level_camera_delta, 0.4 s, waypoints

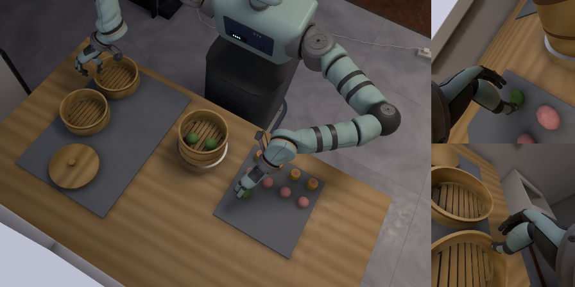R -337 1027 759, 0 100 -1, -97 0 -26, 28, tips 13 19 105, 18 60 105, 4 59 105. L 164 1055 379, 0 100 1, 71 -1 70, 46, tips 13 -10 105, 18 -69 105, 3 -68 105. Base. Camera 1916, 6 89 44, 100 -7 0

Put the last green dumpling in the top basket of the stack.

R500500500500500500501t500500500i500500500m500500500 L500505500500500500501t500500500i500499500m500500500 B500500500
